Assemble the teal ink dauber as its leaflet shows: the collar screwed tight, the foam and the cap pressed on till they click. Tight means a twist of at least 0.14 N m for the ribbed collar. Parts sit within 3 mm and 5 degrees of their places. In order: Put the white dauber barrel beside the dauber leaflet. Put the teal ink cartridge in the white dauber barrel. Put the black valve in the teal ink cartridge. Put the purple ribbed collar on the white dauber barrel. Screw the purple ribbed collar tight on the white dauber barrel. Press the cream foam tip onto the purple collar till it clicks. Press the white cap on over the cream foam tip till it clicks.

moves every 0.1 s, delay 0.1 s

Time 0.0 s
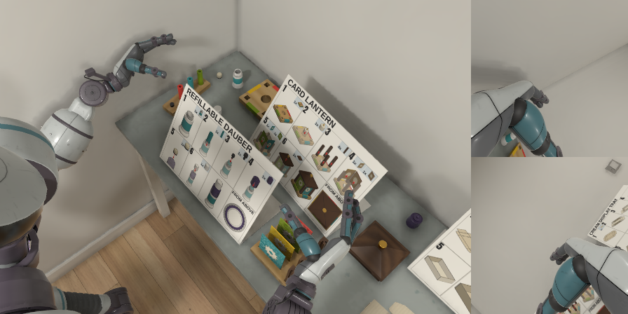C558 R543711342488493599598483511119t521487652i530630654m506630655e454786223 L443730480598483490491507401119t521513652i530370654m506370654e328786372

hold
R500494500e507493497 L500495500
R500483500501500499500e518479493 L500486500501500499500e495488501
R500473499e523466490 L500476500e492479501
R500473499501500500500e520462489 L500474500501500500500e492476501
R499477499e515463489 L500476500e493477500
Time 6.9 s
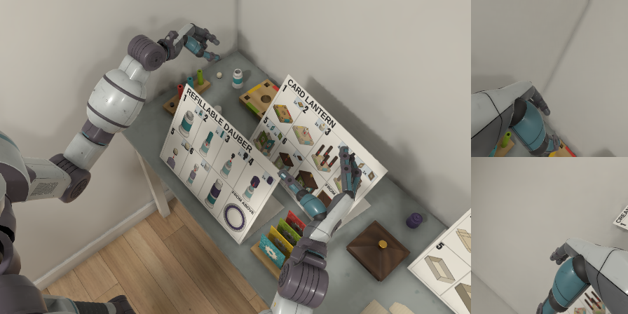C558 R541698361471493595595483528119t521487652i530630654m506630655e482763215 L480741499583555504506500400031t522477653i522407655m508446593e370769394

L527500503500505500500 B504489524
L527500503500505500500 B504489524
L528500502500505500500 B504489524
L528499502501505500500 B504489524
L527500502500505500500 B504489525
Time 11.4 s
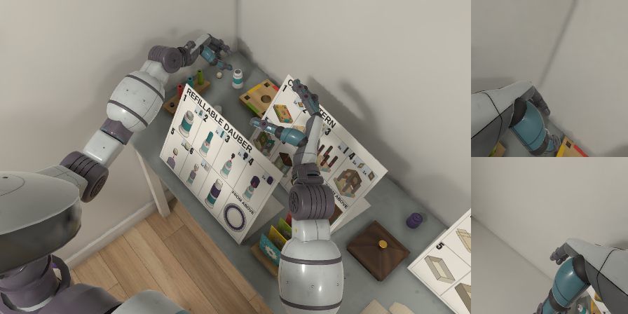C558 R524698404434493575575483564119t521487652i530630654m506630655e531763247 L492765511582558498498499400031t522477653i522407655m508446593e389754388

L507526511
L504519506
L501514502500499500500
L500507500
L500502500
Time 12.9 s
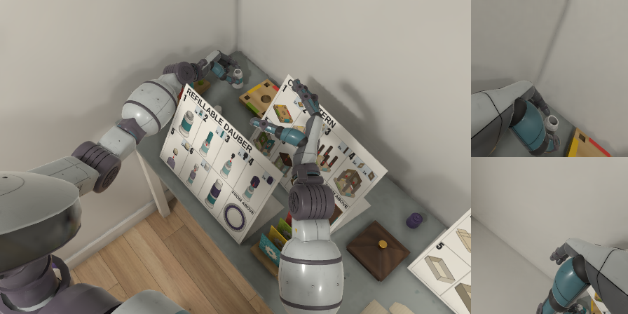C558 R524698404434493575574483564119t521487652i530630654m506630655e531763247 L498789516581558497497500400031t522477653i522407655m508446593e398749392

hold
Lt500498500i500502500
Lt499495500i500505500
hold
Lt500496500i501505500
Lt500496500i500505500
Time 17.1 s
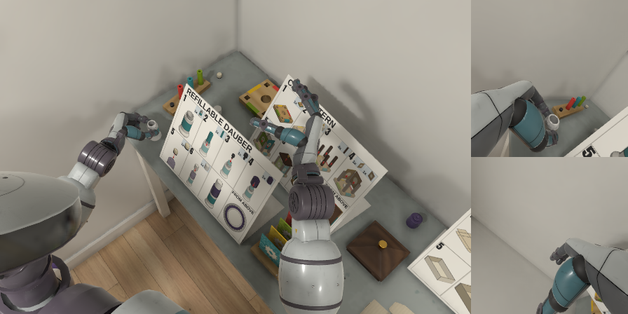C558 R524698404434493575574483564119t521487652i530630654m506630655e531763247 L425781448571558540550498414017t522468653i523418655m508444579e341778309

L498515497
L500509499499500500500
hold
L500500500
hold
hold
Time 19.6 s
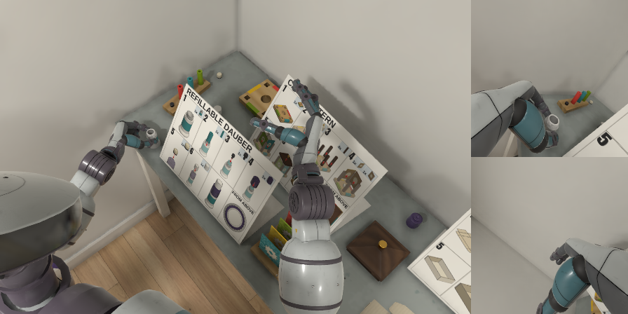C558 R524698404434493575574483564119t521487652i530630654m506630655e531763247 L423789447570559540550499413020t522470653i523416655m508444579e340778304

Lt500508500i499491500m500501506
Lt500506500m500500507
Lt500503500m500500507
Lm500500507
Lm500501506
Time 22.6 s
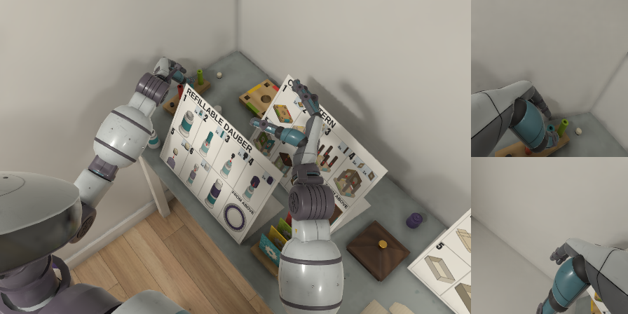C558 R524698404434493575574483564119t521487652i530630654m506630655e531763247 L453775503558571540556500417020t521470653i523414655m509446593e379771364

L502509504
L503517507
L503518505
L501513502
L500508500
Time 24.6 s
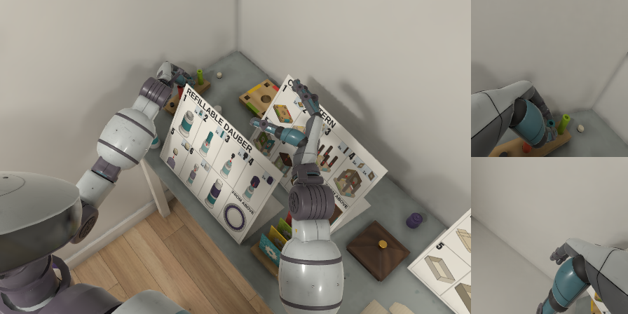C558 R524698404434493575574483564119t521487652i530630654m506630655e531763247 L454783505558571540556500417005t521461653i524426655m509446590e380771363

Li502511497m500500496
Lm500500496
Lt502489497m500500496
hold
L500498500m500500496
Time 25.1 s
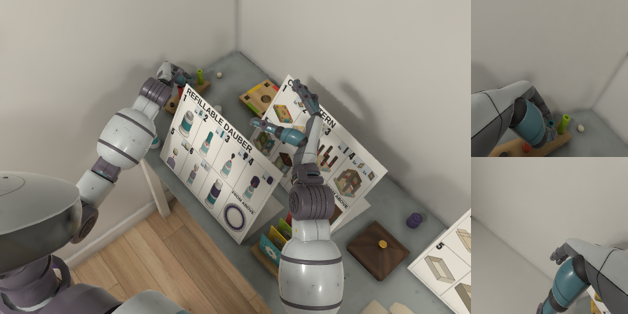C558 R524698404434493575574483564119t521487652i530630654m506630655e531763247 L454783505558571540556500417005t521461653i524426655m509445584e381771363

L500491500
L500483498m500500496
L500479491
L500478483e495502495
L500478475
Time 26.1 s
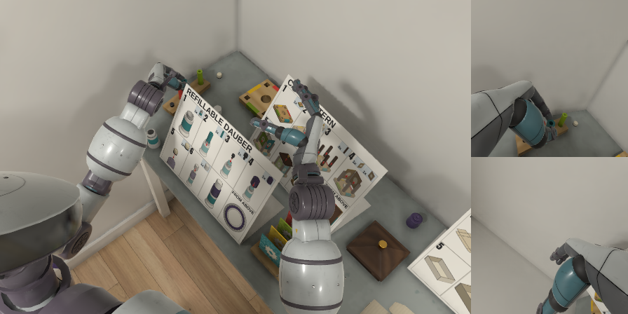C558 R524698404434493575574483564119t521487652i530630654m506630655e531763247 L451764483558571540557500418005t522461653i524426655m509445579e376775354

L473489453e475509467
L470492455e472507466
L470494460499500500500e474505468
L472496466499499500500e478503470
L473501472499498500500e480502471
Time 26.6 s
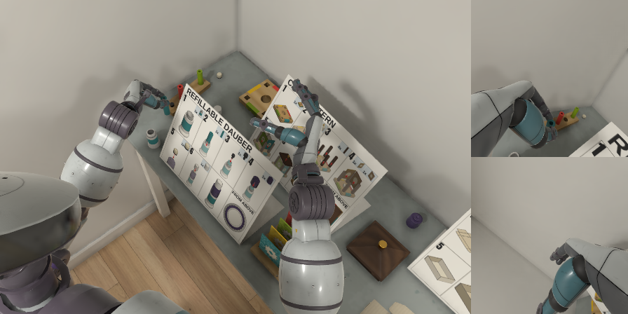C558 R524698404434493575574483564119t521487652i530630654m506630655e531763247 L436758459558571540557500418005t522461653i524426655m509445579e363780336

L475504476499498499500e480501472
L477508478499498500500e481501472
L481509481500499500500e483500474
L490511488e489500481
L497512496e495500489
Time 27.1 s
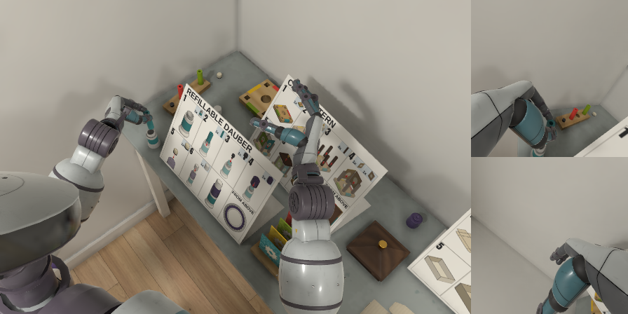C558 R524698404434493575574483564119t521487652i530630654m506630655e531763247 L423762447557571542560499420005t522461653i524426655m509445579e351780319

L500508500
hold
hold
hold
L500500500500500501500e495498503
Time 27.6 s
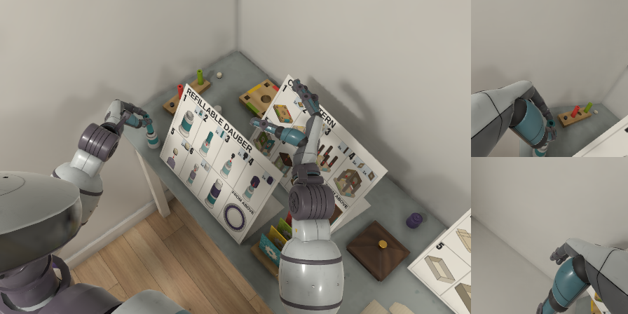C558 R524698404434493575574483564119t521487652i530630654m506630655e531763247 L423764447557571542560499420005t522461653i524426655m509445579e351780318

L500502500501499502500e490497505
L500503500e492498503
L500505499
L500503500
L500504500
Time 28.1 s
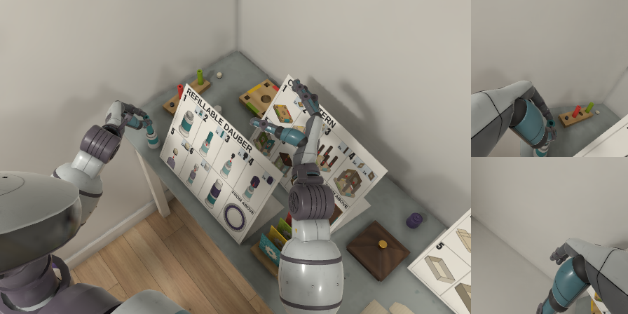C558 R524698404434493575574483564119t521487652i530630654m506630655e531763247 L423766447556571543561500420005t522461653i524426655m509445579e348780319

L500507500
L500511500
L500515500e496499494
L500516500e488497498
L500517500e488497498
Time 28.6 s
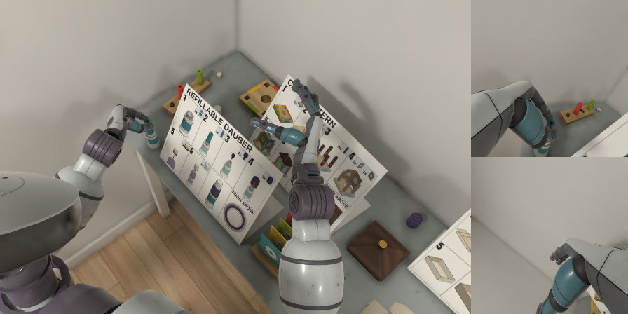C558 R524698404434493575574483564119t521487652i530630654m506630655e531763247 L423771447556571543561501420005t522461653i524426655m509445579e347780317

L500518500
L500516499
L500515499
L500513500
L500509500
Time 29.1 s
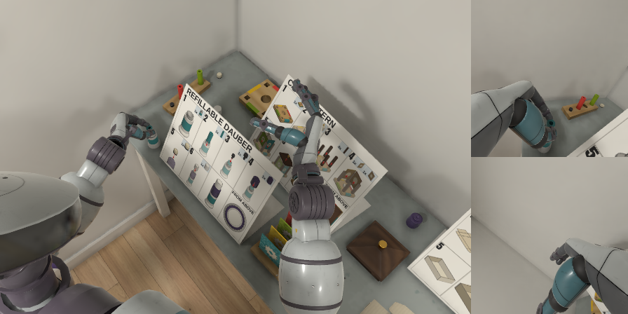C558 R524698404434493575574483564119t521487652i530630654m506630655e531763247 L423781447555571543560501420005t522461653i524426655m509445579e345779313

L500505500
hold
hold
hold
Lt502490498i500507498m500499500
Lt501503502i498491502m500499502
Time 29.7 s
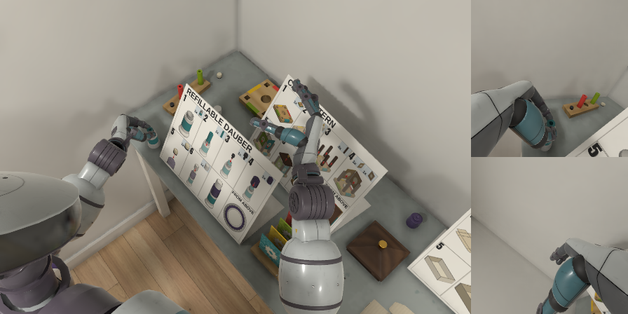C558 R524698404434493575574483564119t521487652i530630654m506630655e531763247 L423782447556571543561501420005t522461653i524426655m509445579e345779313

Lt501521503i498471503m500502504
Lt498538502i497455500m500500507
Lt499545498i498457496m500500510
Li500474495m500500509
Lt500518496m500500506
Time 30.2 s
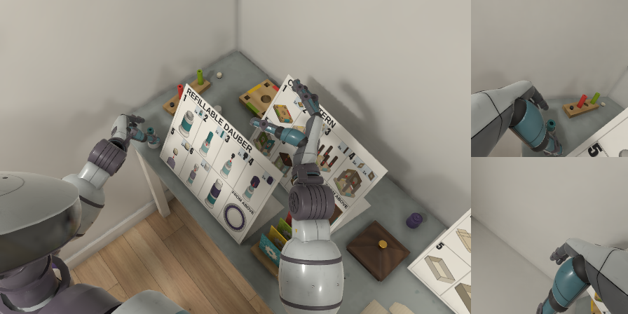C558 R524698404434493575574483564119t521487652i530630654m506630655e531763247 L423782447556571543561501420071t521503655i521377655m509446589e345779313

Lt500507498
hold
L501496503499502502500t500494501i500504501
L503488508498504504500t500490501i500507502
L505485516497506506500t500489501i500509501e492495539
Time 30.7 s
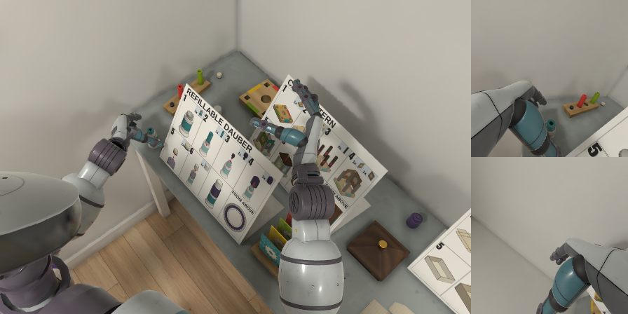C558 R524698404434493575574483564119t521487652i530630654m506630655e531763247 L424782447555572542560501420083t521512652i521372653m509446593e344779314

L508490525495507509500t500490500i500510500e494493550
L510494532495508510500t500490500i500510500e499491555
L512495534495508509500t500489500i500510500e501489554
L511498533495508510500t500490499i500510500
L511497532495509510500t500490493i500510494
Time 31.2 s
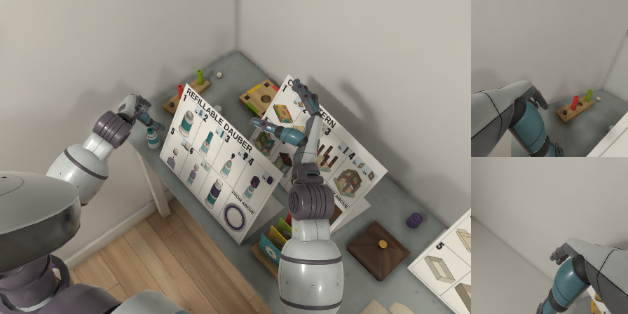C558 R524698404434493575575483564119t521487652i530630654m506630655e531763247 L429777462547584528547503412054t522492653i521391655m509446593e344774345

L512498532495509509500t502489486i501510489
L512500533496508509500t502491484i502509485
L511502533496508510500t502494488i503509487
L512504532496508509500t501494493i502509492e511482541
L510509528496508509500t500492497i501509497
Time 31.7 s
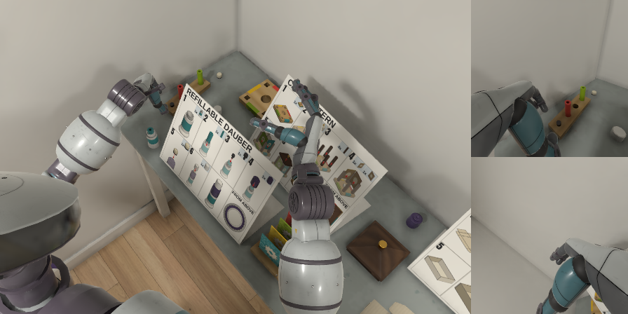C558 R524698404434493575575483564119t521487652i530630654m506630655e531763247 L435778479534593514532503405030t524477636i524408637m509446593e350765369

L508518522495508509500t500491498i501506499
L506523514496507508500t500497501i500501500
L503525506498506506500t500504500i500502499m500500499
L501523500499504504500t500503500i500502500m500500501
L500518499t500498499m500500501
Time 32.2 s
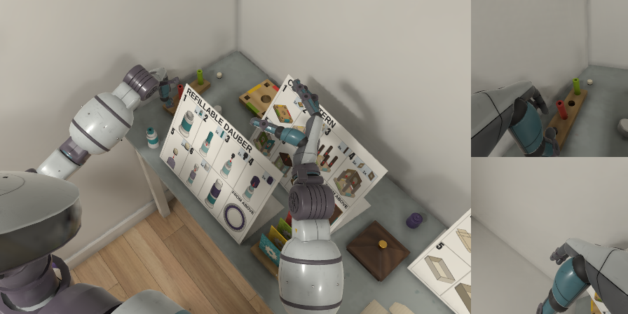C558 R524698404434493575575483564119t521487652i530630654m506630655e531763247 L438789487521598503519499402021t524472634i525415635m509445592e354761377

L500511499
Lt500495500
Lt500499499i500503499m500500499
Lt500500499i500501500
Lt500501500i500501500
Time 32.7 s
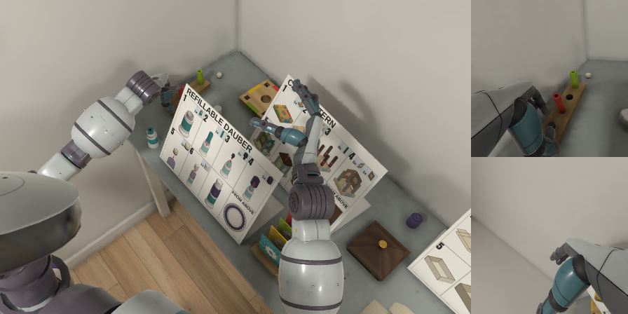C558 R524698404434493575574483564119t521487652i530630654m506630655e531763247 L438793487520598503518500402016t524468633i526418635m509445593e354762376

L500504501t500500501i500499501
L500511502500499500500i500501500
L500514501t500498500i500499500m500500501
L500512500
L500508500
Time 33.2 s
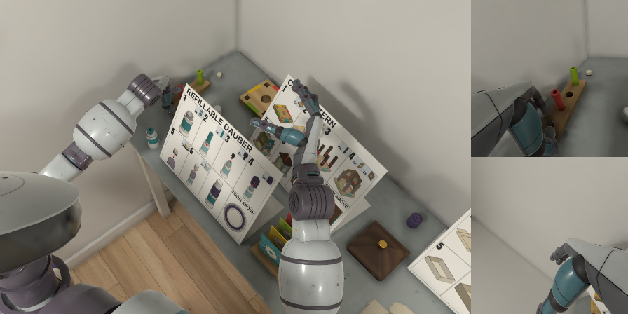C558 R524698404434493575574483564119t521487652i530630654m506630655e531763247 L438798487520598503519499402015t524467633i526418635m509446593e355763375

L500504500
hold
L500500500
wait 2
L500501500
Lt500497500i500504500
Lt500496500i501505500
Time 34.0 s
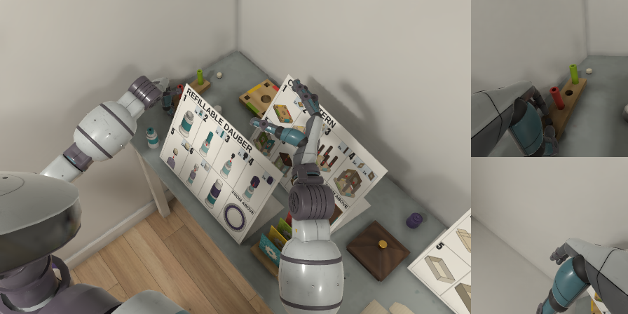C558 R524698404434493575574483564119t521487652i530630654m506630655e531763247 L438799487520598504519500402014t524466633i526418635m509446593e355763374

Lt500496500i501505500
L500501500i501505500
Li500505500
L500501500t500498500i500505500
Lt500498500i501505500
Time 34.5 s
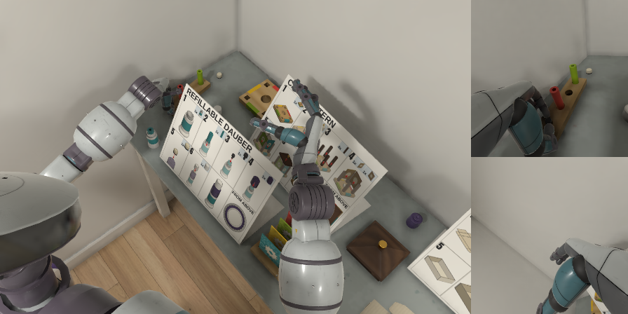C558 R524698404434493575574483564119t521487652i530630654m506630655e531763247 L438799487520598504519500402005t524461633i527426635m509446593e355763374

Lt500497500i501505500
Lt500499500i500502499m500500499
Lt500496498i500503497m500501496
Lt501494497i501506496
Lm500500496
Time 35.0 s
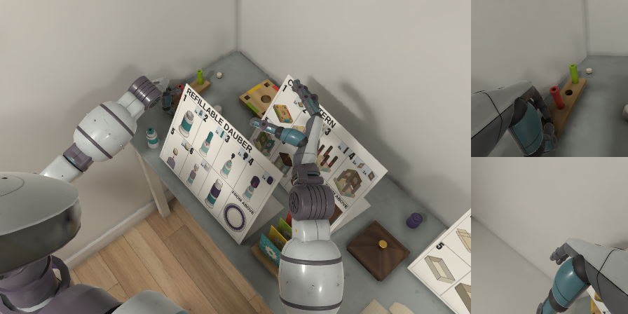C558 R524698404434493575574483564119t521487652i530630654m506630655e531763247 L438799487520598504519500402003t524460633i527429635m509446591e355763374

Lt500495499i501505499m500500496
Lt500497500i500503500m500500496
Li500503499m500500496
Lt501496499i501504498m500500496
Lt501495498i501505497m500500496
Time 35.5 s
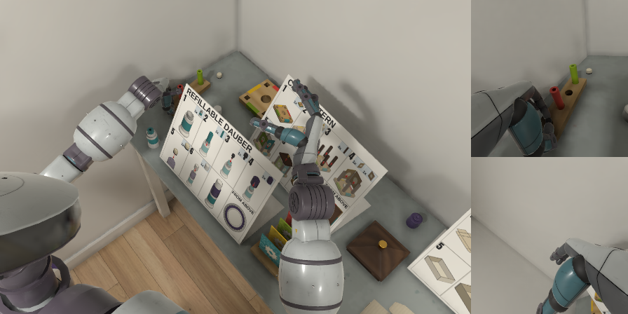C558 R524698404434493575574483564119t521487652i530630654m506630655e531763247 L438799487520598504519500402002t524460633i527429636m509446584e355763374

Lt501494498i501506497m500500496
Lm500499497
L500501500t501493498i501507497
Lt501494498i501506497m500498498
Lm500499499
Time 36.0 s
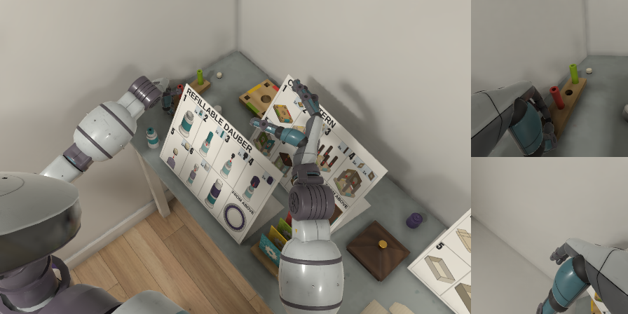C558 R524698404434493575574483564119t521487652i530630654m506630655e531763247 L438799487520598504519500402003t524460633i527429635m509444579e355763374

Lt501493498i501507497
hold
L500497500
L500489500
L500479501t501494498i501506497
L500473500t501497499i501503498
L499468499
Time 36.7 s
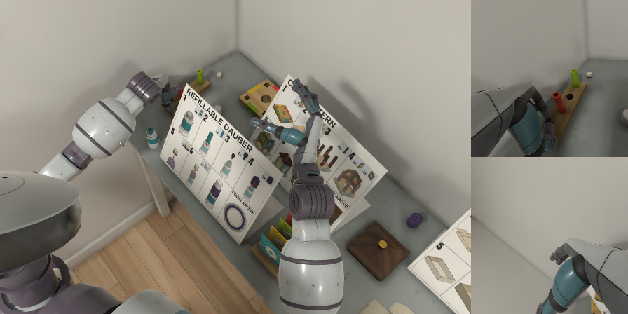C558 R524698404434493575574483564119t521487652i530630654m506630655e531763247 L438793487520598504519500402003t524460633i527429635m509444579e355762375

L499464498t500497499m500500501
L498460493
L495461483t500496498i500504498e489494504
L490468471t501497499
L485478458t501496498
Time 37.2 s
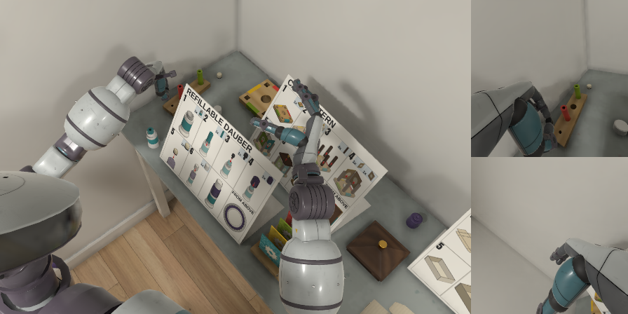C558 R524698404434493575574483564119t521487652i530630654m506630655e531763247 L436773482520598504519500402003t524460633i527429635m509444579e352759378

L483489450t501495498i501505498m500500499
L483497448t501494498
L483502450i501506497e472507471
L485505454498501500500t501493497i501507497
L488510466
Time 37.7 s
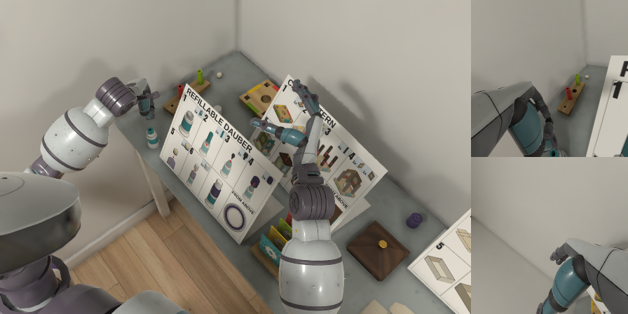C558 R524698404434493575574483564119t521487652i530630654m506630655e531763247 L426769454521598504519500402003t524460633i527429635m509444579e335764362

L493518481t501492497i501508497
L498522491
L500519497t501494498i501505497
L500512500t501496499i501503498
Lm500500501
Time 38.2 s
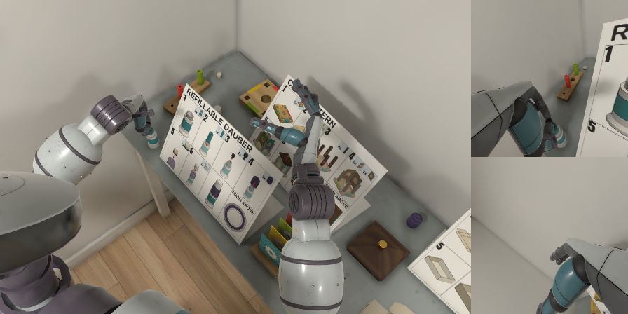C558 R524698404434493575574483564119t521487652i530630654m506630655e531763247 L424777448521598503519499402003t524460633i527429636m509444579e332766355

hold
Lm500501502
hold
L500501500499500501500
L501501499498500503500
L501501500498500504500
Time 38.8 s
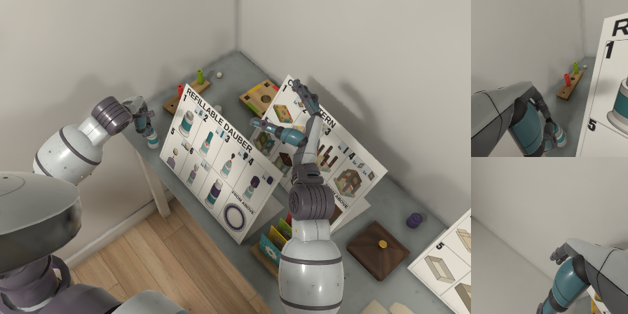C558 R524698404434493575574483564119t521487652i530630654m506630655e531763247 L424778448519598502519498402003t524460633i527429636m509445581e333766356

L501502501
L500504500
L500504499
L500504500
L500505500
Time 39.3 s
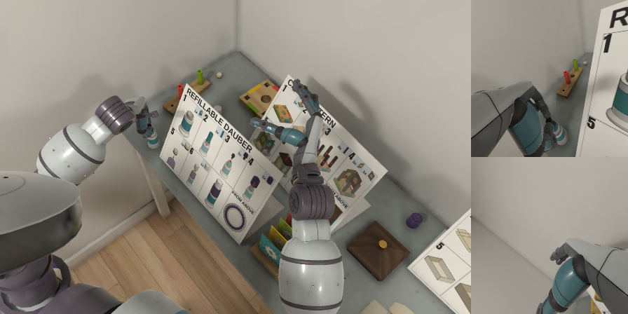C558 R524698404434493575574483564119t521487652i530630654m506630655e531763247 L424779448517599501519498402003t524460633i527429636m509445581e333766356

L500507500
L500507500
L500505500
hold
hold
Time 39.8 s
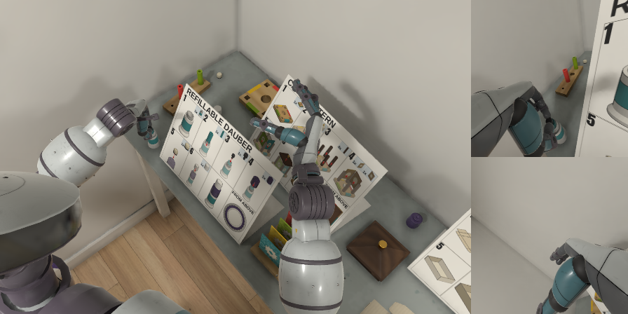C558 R524698404434493575574483564119t521487652i530630654m506630655e531763247 L424782448516599501519498402003t524460633i527429636m509445581e333766355

hold
Rm500499500
Ri497500500m500482500
Ri494500500m500450485
Ri493500499m502434457
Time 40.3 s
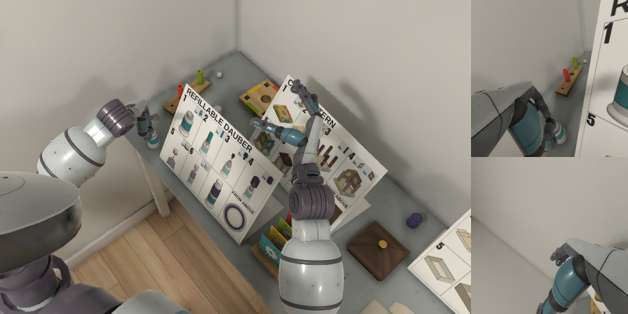C558 R524698404434493575574483564117t521486652i528629654m506617654e531763247 L424782448517599501519498402003t524460633i527429636m509445581e333766355

Ri495500499m503449443
Rm503477458
Rm501494481
Rm500499494
hold
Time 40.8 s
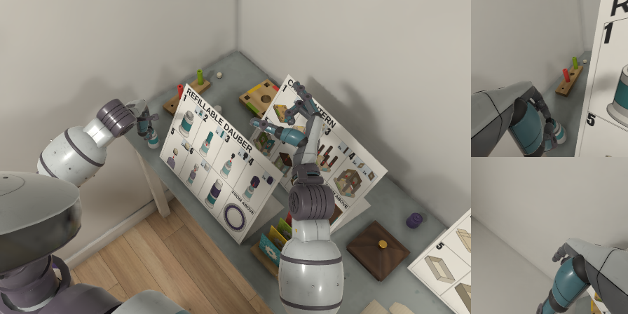C558 R524698404434493575574483564085t521486652i522629653m509554594e531763247 L424782448517599501519498402003t524460633i527429636m509445581e333766355

hold
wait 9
Lt502497500i500502502
Lt503502507i497489512m500500502
Lt499525519i494467519m500501506
Lt497543518i495448515m500501509
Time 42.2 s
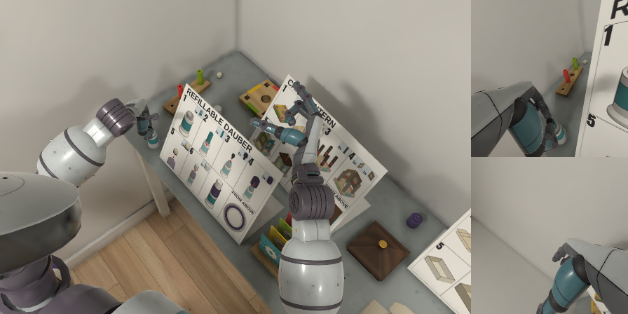C558 R524698404434493575574482564085t521486652i522629653m508555593e531763247 L424781448517599501519498402006t526462638i526427641m509445582e333766355

Lt499545510i497452506m500501509
Lt499528500m500499506
Lt498514498i500492498
hold
hold
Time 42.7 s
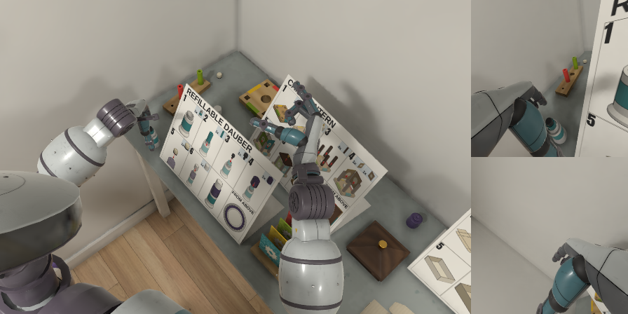C558 R524698404434493575574483564085t521486652i522629653m508555593e531763247 L424782448517599501519498402083t523513652i522373654m509445593e333766355

R510503497497500498500t500501500i500493502 L498501499501499496500t499494501i500501500
R521506493494501496500t500504501i500488502 L495502497502498492500t500490502i500504501e489501483
R532509489491502494500t500507501i500487501 L492503495504497489500t500488501i500506500
R539511487489502493500t500509501i500488500 L490503495505497487500t500489500i500506499
R546513486488502491500t500510500i500490500 L489505495505497484500t500490500i500508499
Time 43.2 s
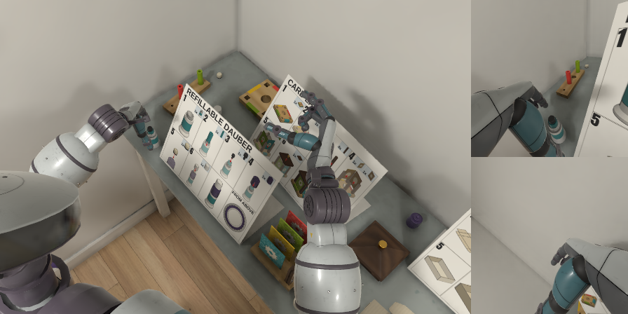C558 R534701401435505576575484565072t522492653i522615654m508555593e538757242 L422783447529596505522499402068t522502654i522382656m509445593e329767348

R549513485487502491500t499511500i499490500 L489505496506496483500t500490500i500508500
R549514485486502491500t500511500i500490500 L489506495506496483500t500489500i500509500
R549514485485502490500t500511500i500489500 L489506494506496483500t500489500i500510500
R549515486485503490500t500511500i500489500e525464485 L488506495506496482500t500490500i500510500
R549514486486503490500t500511500i500495500e520468489 L488507495507496482500t500491500i500510500
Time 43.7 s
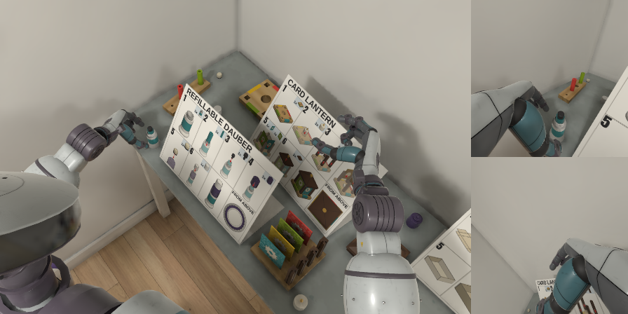C558 R561710392441534573575488565047t521509653i522598654m508555593e558735228 L417785445556581516528500404044t522486653i522397655m509445593e323769326

R548515486486502490500t500511500i500497500e518469491 L489508495506496482500t499500500i500501500
R549512486486502490500t500502500i500497500 L490506496506496483500t500496499i500506499m500500498
R549515487486503491500t501510499i502485498m500500497 L491507496506496484500t500501500i500503500m499500500
R549515487486503490500t500501500i500499500m500499500 L492507496505496486500i500501500m500500501
R549514487485502490500t500503500m500500501 L494509497504497489500t500495500i500505500m500501500
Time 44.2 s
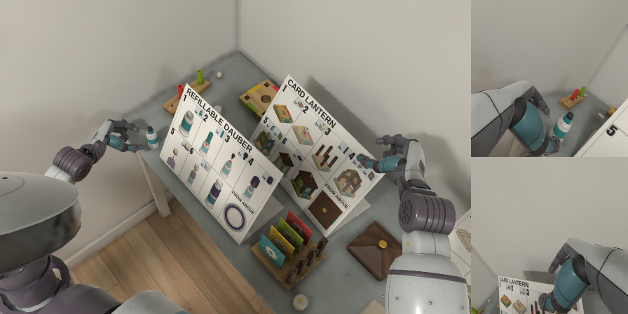C558 R588719384453561564576493564027t522522653i523586654m509554591e567719223 L413788443576558528534500406035t522480653i522405655m508445592e322770306

R548514487485502490500i499507501 L497509498503498493500t500499500i500501500m500500501
R548515487486503490500 L502509501501499496500t500498500i500502500
R548515487486503490500 L507506503i500498500e505503503
R547517488486503490500 L507502502e504502504
R546520489486503490500 L503501501
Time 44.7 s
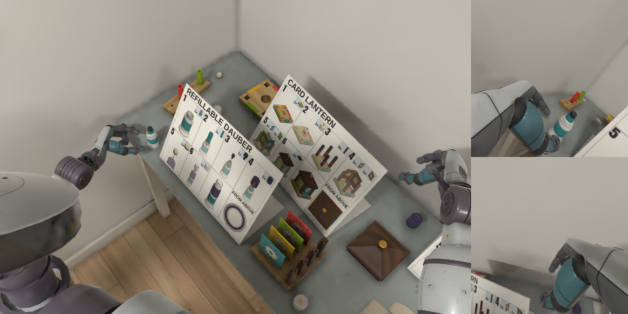C558 R617729374469584544578497562030t521523653i522593655m509554593e573709228 L414791443581550532537500407032t521478653i522406655m508445593e325771301

R541527490486502490500
R535534491486502490500
R526542494486503489500
R517548498486503489500e497512518
R507553501486503490500e495517519
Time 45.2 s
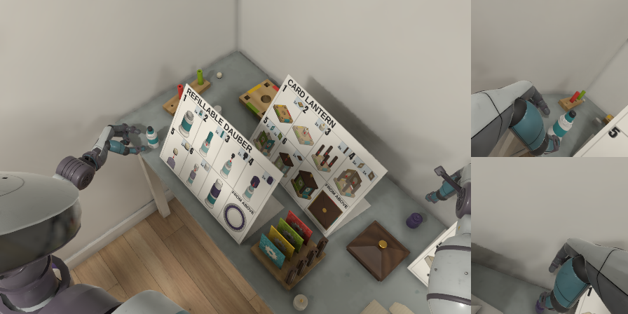C558 R636749368486597521581499559030t521523653i522593655m509554593e574710237 L414791443581550532537500407033t521478653i522405655m508445593e325771301

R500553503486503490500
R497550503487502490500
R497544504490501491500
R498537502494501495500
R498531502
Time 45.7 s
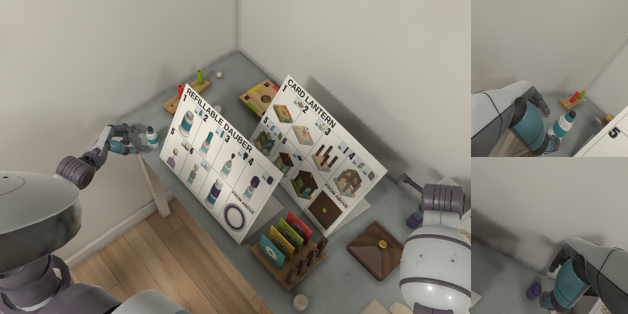C558 R636773368499600501582500557030t521523653i522593655m509554593e572716245 L414791444581550532537500407033t521478653i522405655m508445593e325771301

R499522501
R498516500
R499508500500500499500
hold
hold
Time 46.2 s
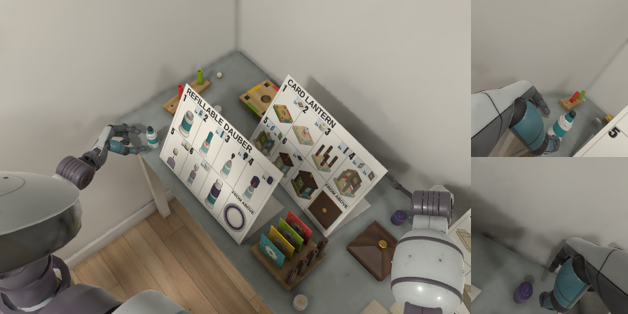C558 R636782369500600500583500556030t521523653i522593655m509554593e570720247 L414791444581550532537500407033t521478653i522405655m508445593e325771301

hold
R493498501500496500500
R485495503500492500500
R478493505500489500500e500500492
R473493506501487501500
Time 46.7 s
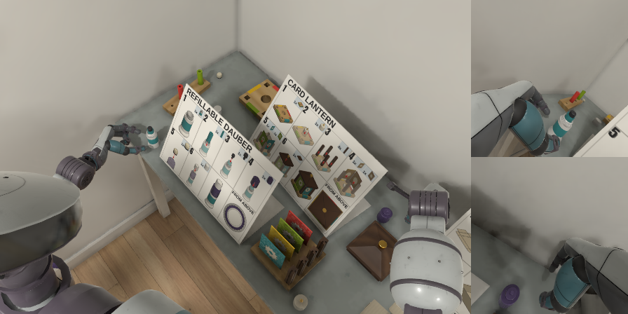C558 R630780370501600500576499565030t521523653i522593655m509554593e570719245 L414791444581550532537500407033t521478653i522405655m508445593e325771301

R474496506501489501500
R479499505500492500500
R487507503
R495510501500498501500
R499508500
